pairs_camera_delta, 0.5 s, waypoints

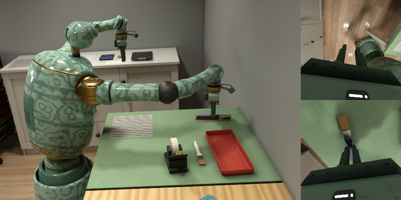R 308 68 1534, 6 92 39, -15 40 -91, 10. L -159 -247 1865, 6 91 41, 2 41 -91, 27. Base. Camera 738, -5 -91 -41

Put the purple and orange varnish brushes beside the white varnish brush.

R: position x=+0 y=+5 z=+2 rotation rx=-0.1 ry=-0.7 rz=-0.6 grip=+15 | L: position x=+0 y=+0 z=+0 grip=-1 | base forward=+0 left=+0 turn_left=+0.0
